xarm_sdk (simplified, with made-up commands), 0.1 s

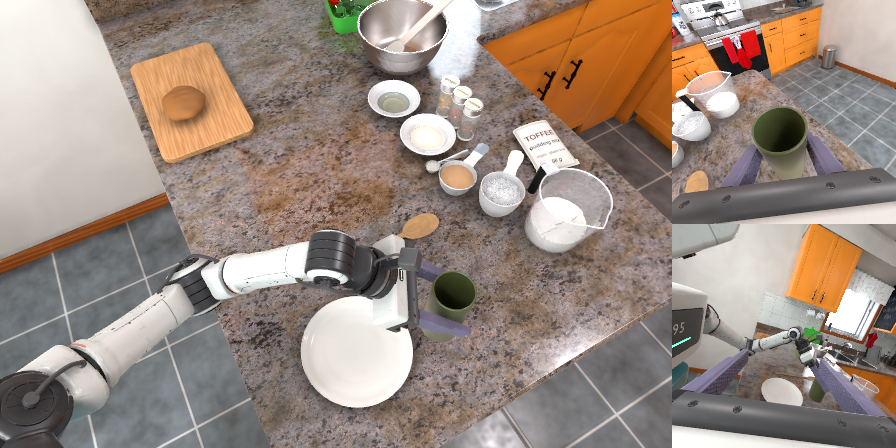R 345 -60 293, 20 98 -7, 97 -19 16, 128. L 631 148 131, 67 -38 -64, -50 -87 0, 66. Camera 346 -15 834, 23 48 -85, 88 -47 -3
right.set_servo_cartesian([344.6, -59.7, 293.0, 113.4, -79.9, 145.2])
right.set_gripper_position(850)
left.set_servo_cartesian([630.8, 147.7, 130.6, -179.7, -50.3, -30.2])
left.set_gripper_position(437)

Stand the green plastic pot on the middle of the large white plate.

right.set_servo_cartesian([344.3, -59.8, 293.0, 113.3, -79.9, 145.2])
left.set_servo_cartesian([579.8, 160.9, 130.6, -180.0, -49.9, -30.2])
left.set_gripper_position(404)
